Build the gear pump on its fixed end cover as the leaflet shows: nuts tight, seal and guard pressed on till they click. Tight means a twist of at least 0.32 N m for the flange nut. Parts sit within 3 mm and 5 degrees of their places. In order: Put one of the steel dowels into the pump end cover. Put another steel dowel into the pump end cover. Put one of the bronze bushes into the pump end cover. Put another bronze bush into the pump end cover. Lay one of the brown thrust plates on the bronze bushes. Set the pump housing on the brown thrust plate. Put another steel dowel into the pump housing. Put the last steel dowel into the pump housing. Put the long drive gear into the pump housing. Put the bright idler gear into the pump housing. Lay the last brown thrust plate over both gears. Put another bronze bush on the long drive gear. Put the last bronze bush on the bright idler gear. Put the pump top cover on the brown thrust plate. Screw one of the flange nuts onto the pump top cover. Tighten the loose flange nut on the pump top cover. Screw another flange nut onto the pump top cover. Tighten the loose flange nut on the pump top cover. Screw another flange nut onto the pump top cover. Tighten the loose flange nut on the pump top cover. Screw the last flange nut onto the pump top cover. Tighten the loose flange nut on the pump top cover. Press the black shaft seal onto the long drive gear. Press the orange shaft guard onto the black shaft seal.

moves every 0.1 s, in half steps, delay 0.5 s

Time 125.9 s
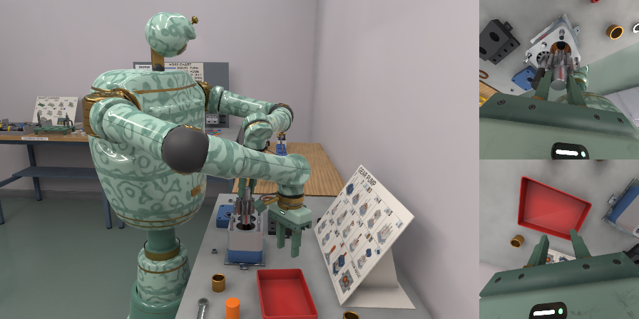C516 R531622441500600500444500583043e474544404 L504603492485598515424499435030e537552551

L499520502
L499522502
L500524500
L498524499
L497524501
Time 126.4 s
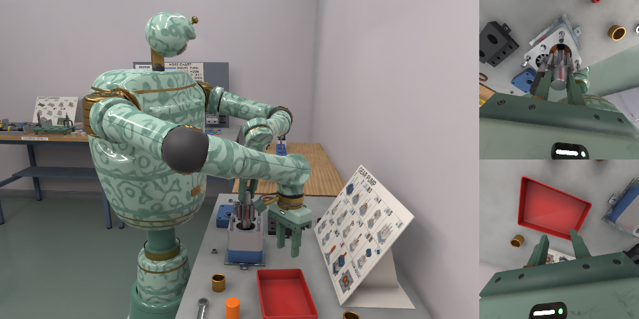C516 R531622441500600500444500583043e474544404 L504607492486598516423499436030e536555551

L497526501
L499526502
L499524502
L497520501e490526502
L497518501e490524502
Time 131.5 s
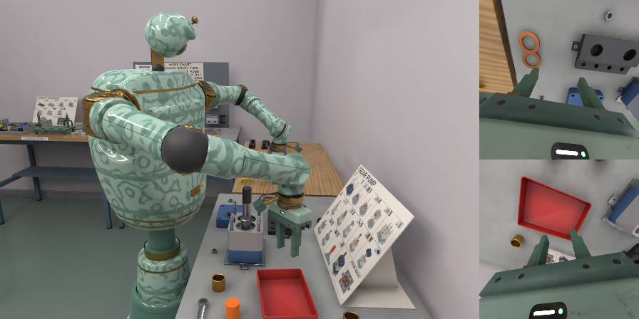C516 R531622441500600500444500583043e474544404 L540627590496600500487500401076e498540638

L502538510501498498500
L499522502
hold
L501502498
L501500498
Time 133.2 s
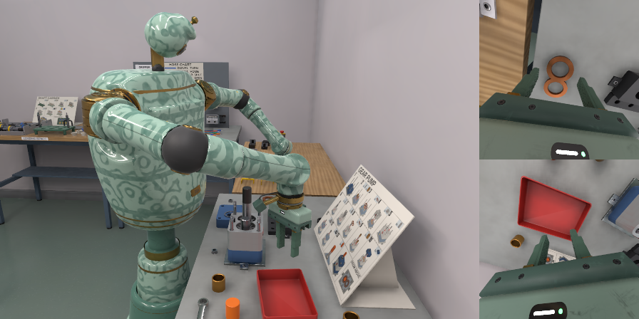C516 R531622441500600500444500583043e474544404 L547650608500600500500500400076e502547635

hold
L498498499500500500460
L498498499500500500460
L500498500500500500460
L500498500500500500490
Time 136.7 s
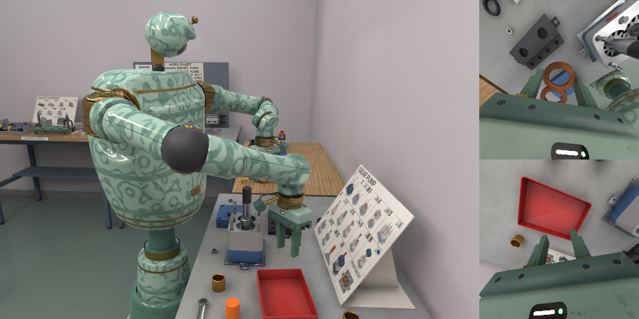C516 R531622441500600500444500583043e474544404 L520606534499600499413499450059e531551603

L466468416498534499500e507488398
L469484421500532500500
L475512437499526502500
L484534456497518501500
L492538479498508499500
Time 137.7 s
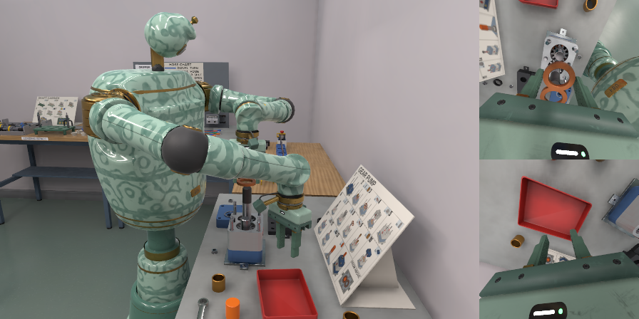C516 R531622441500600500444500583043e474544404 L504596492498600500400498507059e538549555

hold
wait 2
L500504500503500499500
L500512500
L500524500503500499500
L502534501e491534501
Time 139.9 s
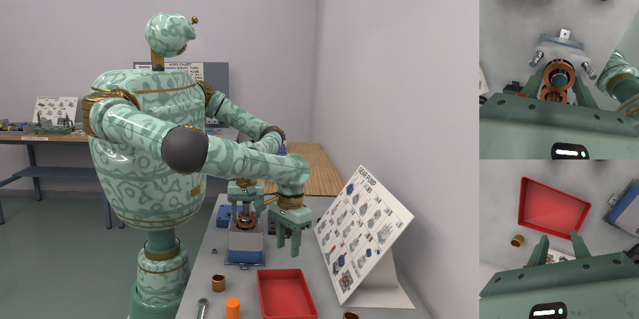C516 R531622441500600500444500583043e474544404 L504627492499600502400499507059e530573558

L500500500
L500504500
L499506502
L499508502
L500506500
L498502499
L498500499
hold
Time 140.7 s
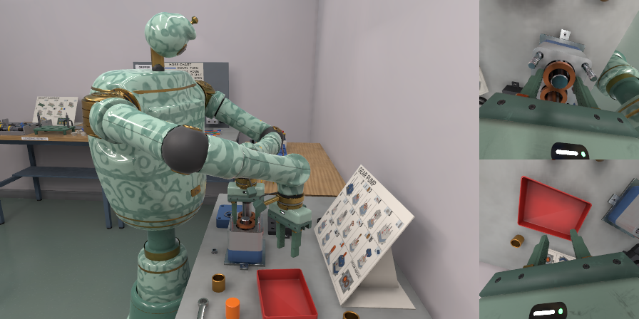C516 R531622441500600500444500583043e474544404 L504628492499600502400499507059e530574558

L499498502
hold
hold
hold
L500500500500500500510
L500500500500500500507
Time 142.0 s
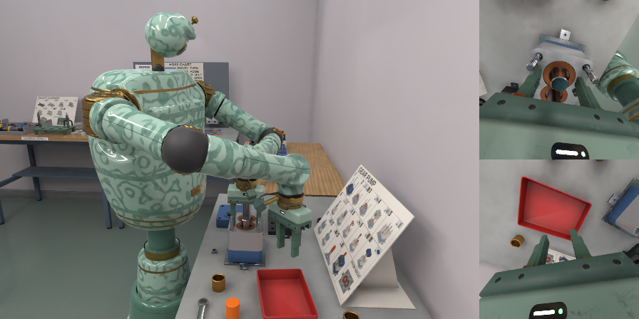C516 R531622441500600500444500583043e474544404 L504629492499600502400499507066e530575558

R571512446513538469500 L503398503e525424491
R572512444512538468500 L513404516e523422508
R572514444508540466500 L527414533e521430533
R569518447503538467500 L539438552
R564526451502534470500 L551470568
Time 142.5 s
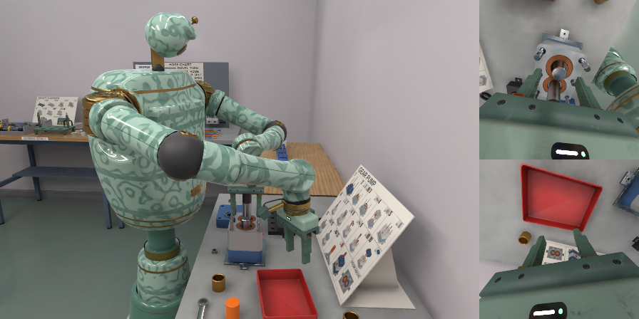C516 R541624434514599505459501591055e470549401 L505615492499600502400499507066e535562556

R552536459499526476500 L561498576499500502500
R537544470499520482500 L562520579e486528603
R522542483499512487500 L560534578e478538597
R509532493499506493500 L556542572499500497500e471538588
R502520496 L550550565e467538577
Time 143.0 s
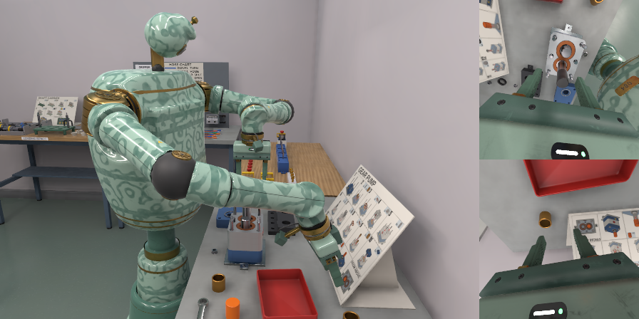C516 R560629418543590502494500600055e469559403 L511594501499600502400499507066e540547568

L543560558
L533570545
L523576532
L514568519
L507550509
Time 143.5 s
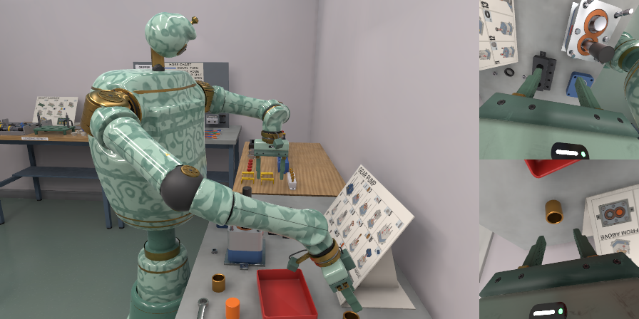C516 R567639413553585496507500600055e471566409 L528601521499600500400499507066e533556594

L501528503
L498510499
L498502499
hold
hold
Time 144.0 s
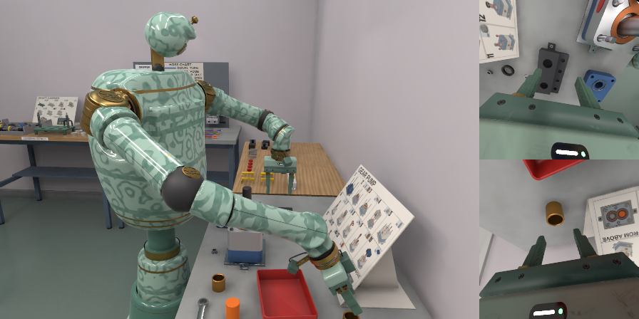C516 R567640412553585496507500600055e471566409 L535620531500600501400499507066e526566602

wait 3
R500508500
R500518500
R499528497
R499534497501500498500
R498536499
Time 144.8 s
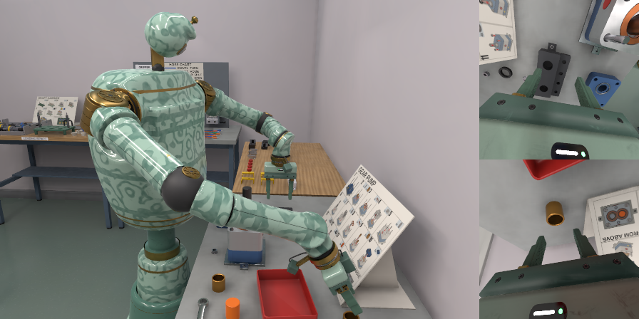C516 R567640412553585496508500600055e471566409 L535622531500600501400500507066e526567602

R498530499
R498522499
R500512500
R500506500
hold
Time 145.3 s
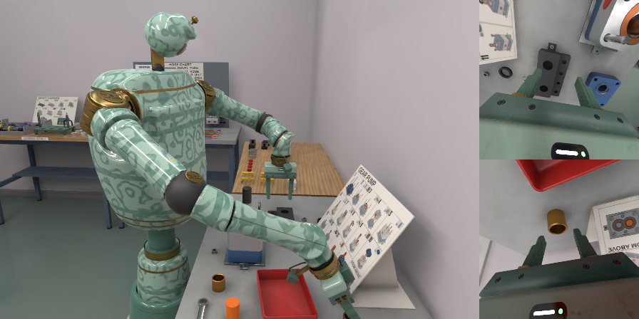C516 R567648412553585496507500600055e472571414 L535622531500600501400500507066e526567602

hold
R498500499500500500460
R498500499500500500460
R500498500500500500460
R500498500500500500490
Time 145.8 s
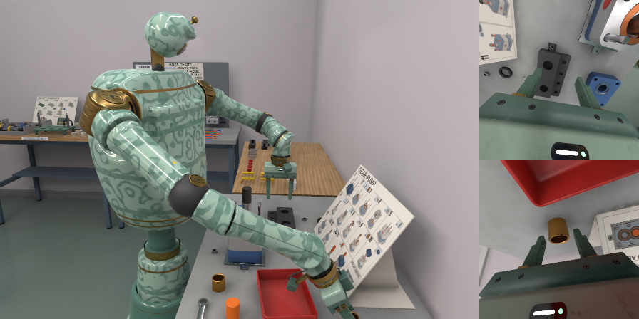C516 R567651412553584496507500600055e473573417 L535622531500600501400500507066e526567602

R499498502500500500490
R499498502500500500490
hold
hold
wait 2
R497480501
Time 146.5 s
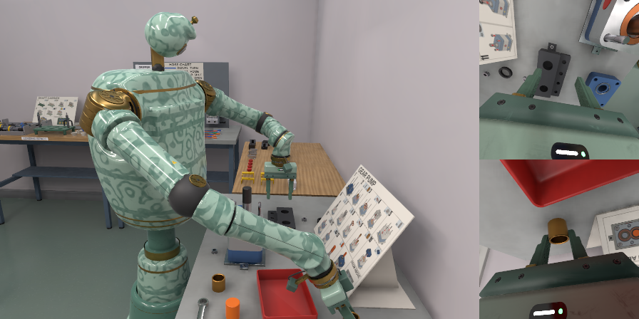C516 R567651412553585496507500600036e473573417 L535622531500600501400500507066e526567602

R495458507500498500500
R488436519500492500500
R477422534502486501500
R465422552502478501500
R456432568500472500500
R451444579500470500500
R449450583501468503500
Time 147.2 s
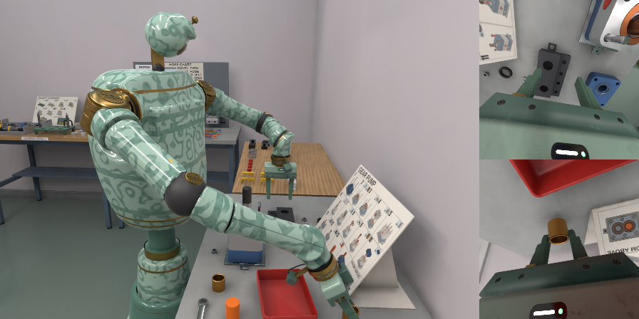C516 R566643414554584497505500600036e470568410 L535622531500600501400500507066e526567602

R447454584501466503500
R444454585501466503500
R446452586502466501500
R446454586500464500500
R444454585500464500500
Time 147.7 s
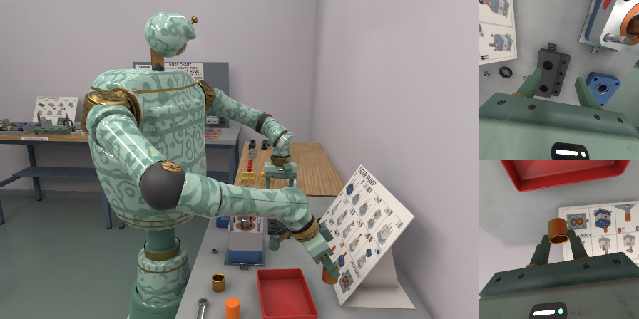C516 R554626432553584510480501598036e463559398 L535622531500600501400500507066e526567602

R444454585501466503500e510470498
R444454585501466503500
R444452585500466500500
R444452585500466500500
R444454585500466500500
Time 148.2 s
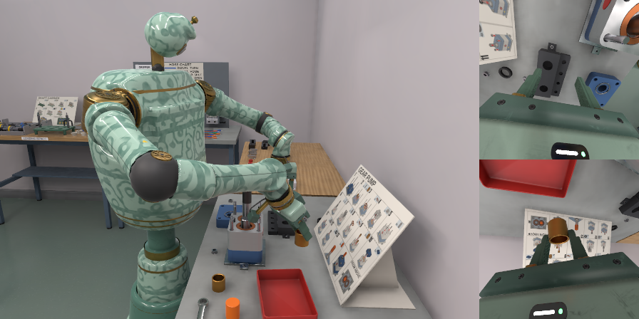C516 R540613455547585526450501587036e461553394 L535622531500600501400500507066e526567602

R445454583502466501500
R443452582501466503500
R443454582499464502500
R444460580500466500500
R450476572500470500500
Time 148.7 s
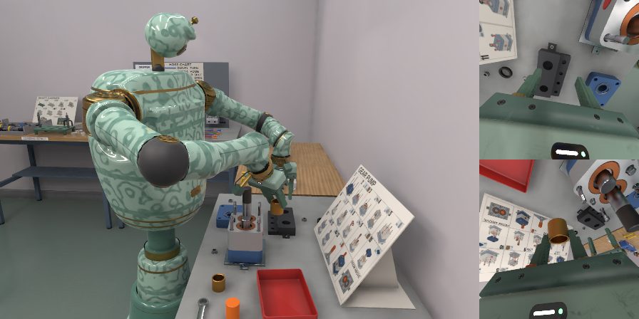C516 R525601478536585539426501567036e466546397 L535622531500600501400500507066e526567602

R460494559500476500500
R475510537502484501500
R486516518
R493512506
hold
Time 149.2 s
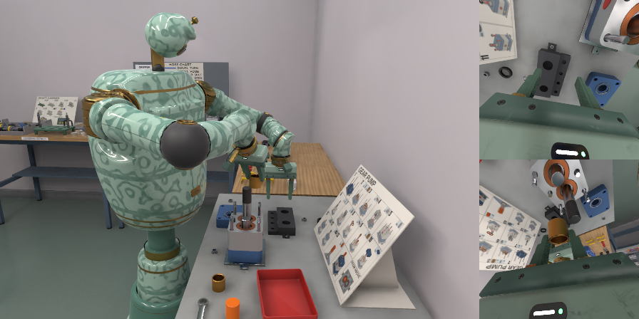C516 R510591499522585548409500541036e475541405 L535622531500600501400500507066e526567602

hold
hold
hold
hold
hold
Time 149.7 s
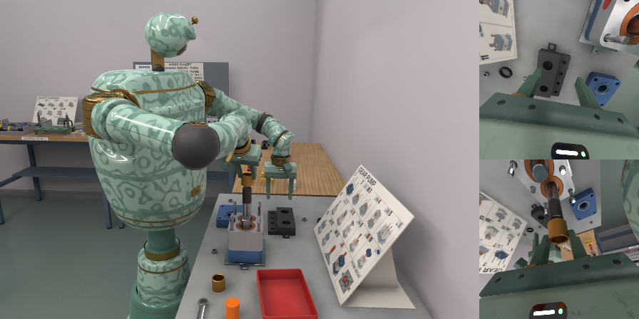C516 R507593505518585550406500535036e478543408 L535622531500600501400500507066e526567602

R500504500
R500508500
R500512500e501500503
R499516502
R499524502
R498532499
R501540498
R500546500
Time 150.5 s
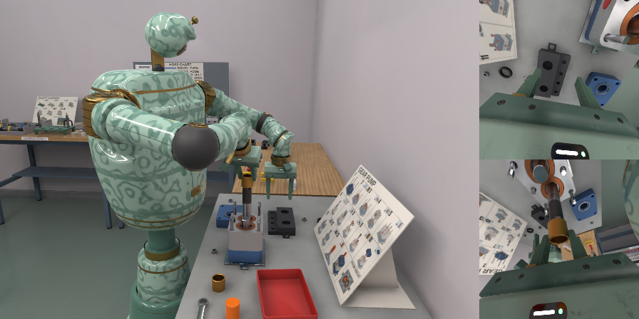C516 R507595505518585550406500535036e478543408 L535622531500600501400500507066e526567602

R500548500
R500548500
R500548500
R500546500
R500544500
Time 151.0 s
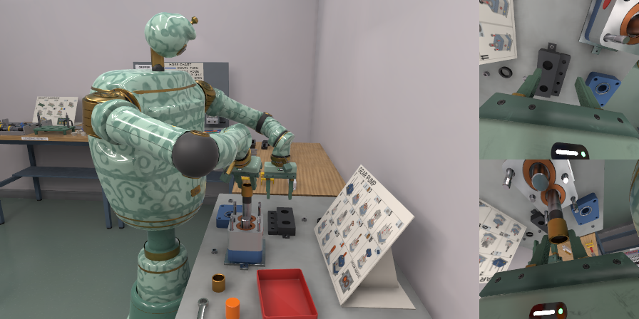C516 R507605505518585550406499535036e477549409 L535622531500600501400500507066e526567602

R500540500
R500534500
R500528500
R500518500
R500510500
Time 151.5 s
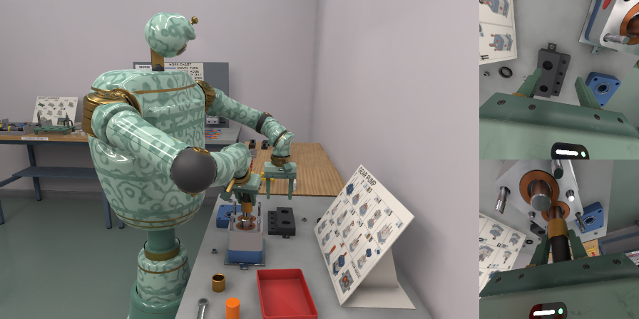C516 R507619505518585550406500535036e476558410 L535622531500600501400500507066e526567602

R500504500
hold
hold
hold
hold
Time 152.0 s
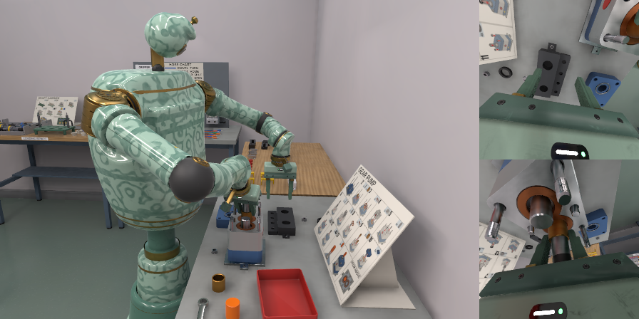C516 R507626505518585550406500535036e475562411 L535622531500600501400500507066e526567602

R500500500500498500510
R500500500500498500508
R500500500
hold
R498490499 L500492500
R498472499 L500480500
R500446500 L500460500
R500418500 L500438500
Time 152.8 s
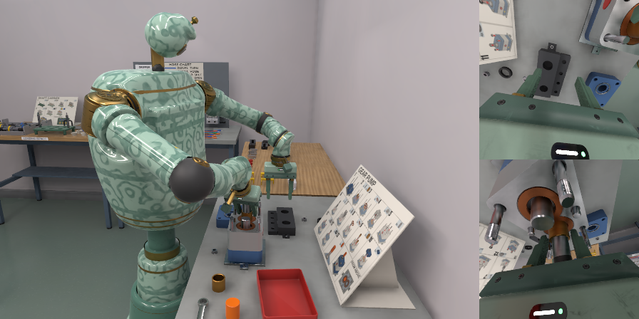C516 R507626505518585550406500534044e475562411 L535622531500600501400500507066e526567602

R497404497 L500424500
R495404491498500499500e507432488 L498418499499500502500
R491422470495500502500 L498414499
R486450442492500503500 L500414500
R479476417488500503500 L500424500500500500500
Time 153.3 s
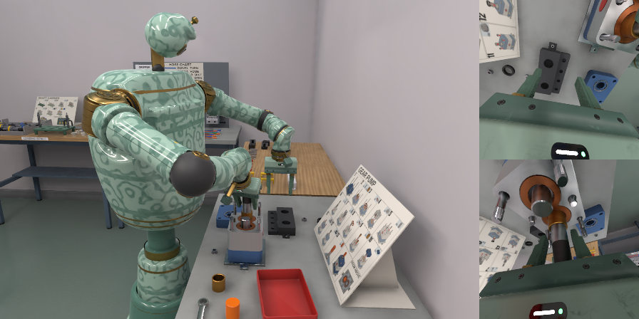C516 R507614505518585550406500534044e476555410 L536614531500600500400500507066e528562602

R475494402484500506500 L498444499
R473504395484500506500 L498468499
R472506392484500506500 L500486500
R472506392484500506500 Le500506500
R472506392482500507500
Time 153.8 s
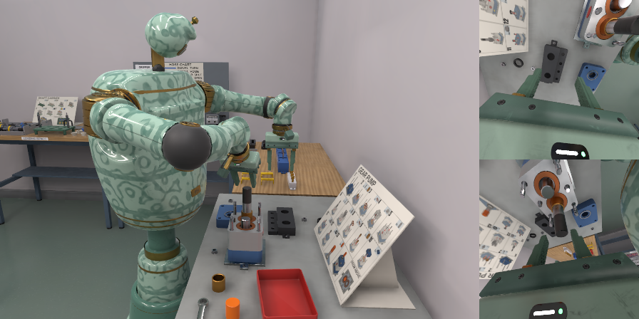C516 R504597493517588544406501534044e471540401 L536592531500600500400500507066e532548602

R470506392482500507500
R472506392484500506500
R473506390484500506500
R471506390482500507500
R471506390482500507500
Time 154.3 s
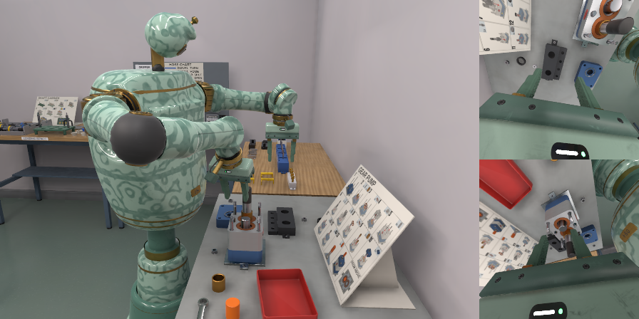C516 R497597464512594531406501535044e452534387 L535587531500600500400500507066e533546601

R472506392482500507500e435488489 Le500500500
R473506390482500506500e438492493
R473504390482500506500e441496496
R473510397483500508500
R477518407484500506500
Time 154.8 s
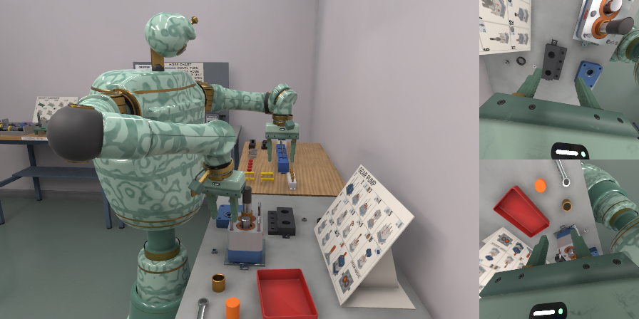C516 R489599434507598517406500534044e431531380 L535587531500600500400500507066e533546601

R482524429488500503500
R488524458492500503500
R493518482
R498510495
hold
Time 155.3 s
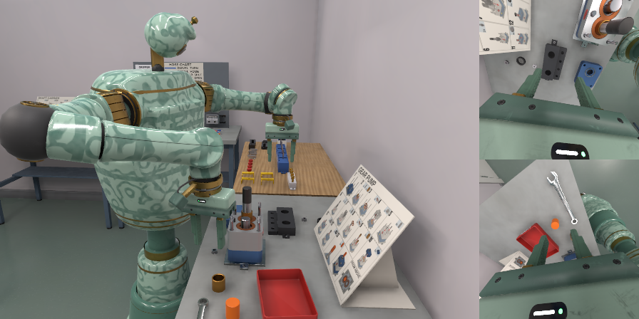C516 R482601407502600504406501534044e416530378 L535587531500600500400500507066e533546601

R498500499
hold
B498502504
B492507515
B484514529
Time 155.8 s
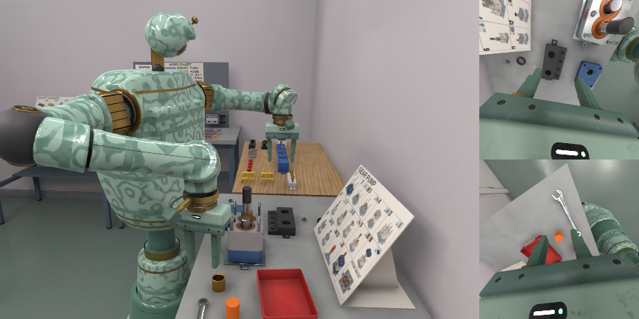C516 R480605401500600500406500534044e414532378 L536587531500600500400500507066e533546601

B477520542
B472525552
B469527557
B468527557
B470525553
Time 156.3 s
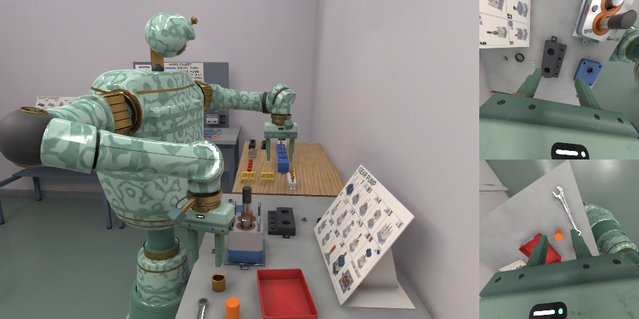C516 R484606407500600501405500530044e418532382 L533587539500600500400500502066e526546610

B476521545
B483515533
B490509517
hold
hold
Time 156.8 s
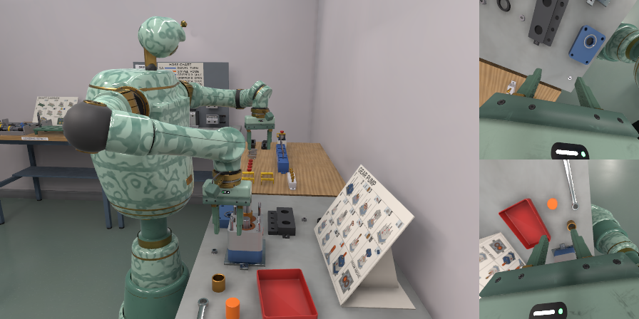C516 R493605440500600500400500510044e435532401 L515587579500600500402500482066e494546646

hold
hold
R497500503
R491516501
R484538502500502500510
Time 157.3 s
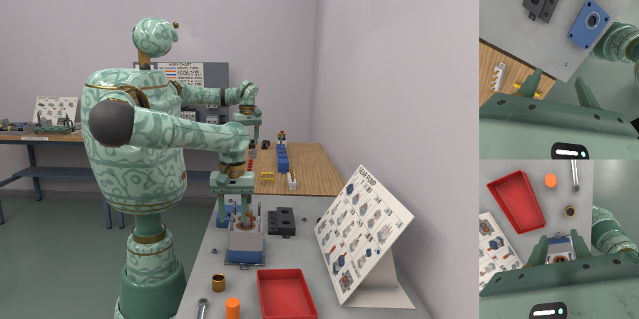C516 R495605449500600500400500503044e439532407 L508587590500600500403500476066e483546656

R474562504500504500500
R467582505500504500500
R467588505
R472586505500502500500
R479580504
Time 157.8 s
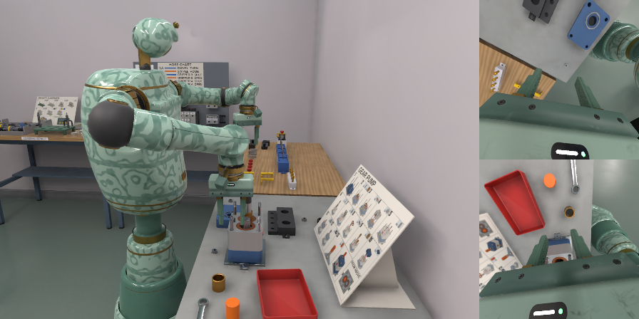C516 R493609449500600500400500504050e439533407 L508587590500600500403500476066e483546656

R486570503501502498500
R493550501
R495532502e515508506
R497514501
hold
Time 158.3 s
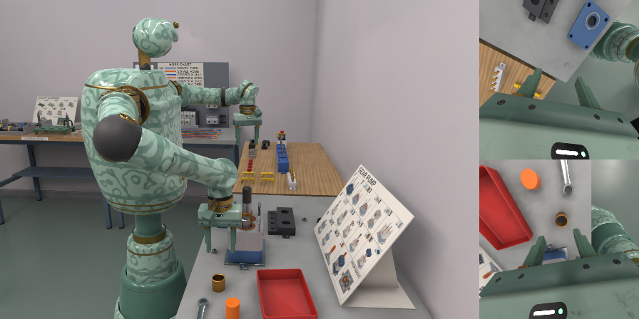C516 R486633451499600500400499507054e442540408 L508587590500600500403500476066e483546656

hold
R500500500
hold
hold
hold
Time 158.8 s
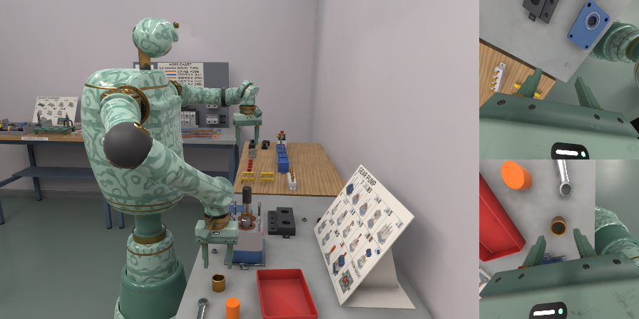C516 R485641451500600500400500507054e444543409 L508587590500600500403500476066e483546656

R499508497
R499516497
R501526498
R501534498
R501534498
R500528500
R500520500
R500514500
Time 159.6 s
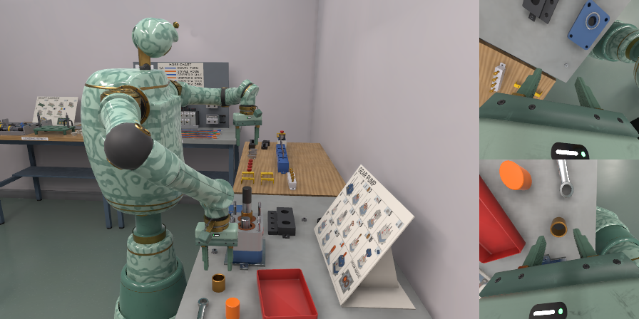C516 R485643450500600500400500507054e446544410 L508587590500600500403500476066e483546656

R498506499500502500500
hold
hold
R500500500500500500460
R500500500500500500460
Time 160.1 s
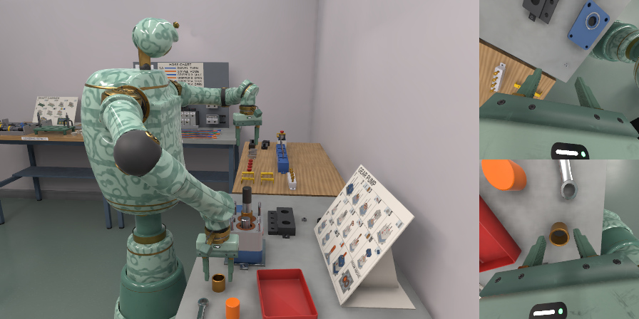C516 R485651450500600500400500507054e449548411 L508587590500600500403500476066e483546656

R499498502500500500460
R499498502502500501490
R500498500500500500490
R500498500500500500490
hold
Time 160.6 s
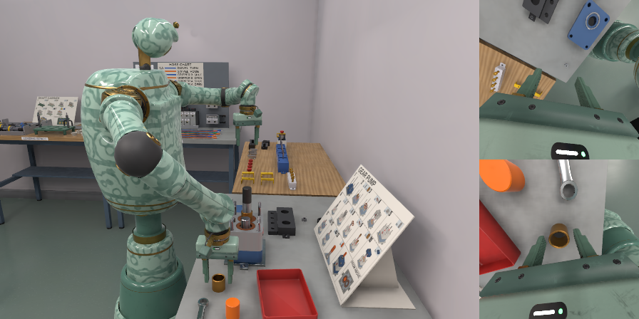C516 R485652450500600500400500508038e449548411 L508587590500600500403500476066e483546656

hold
hold
hold
hold
R500482500
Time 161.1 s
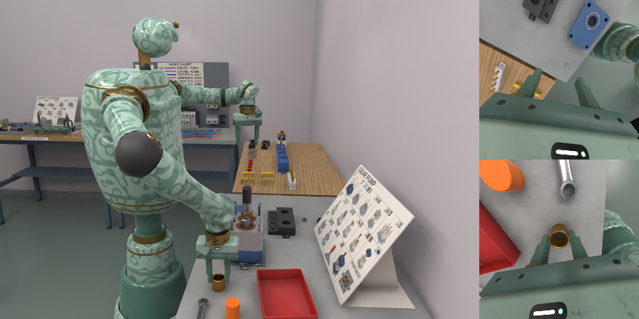C516 R485652450500600500400500508036e449548411 L508587590500600500403500476066e483546656

R501462503
R503436508
R506416516
R510410526
R517412538499500502500e514468504
R523418547e532466512
R526424555
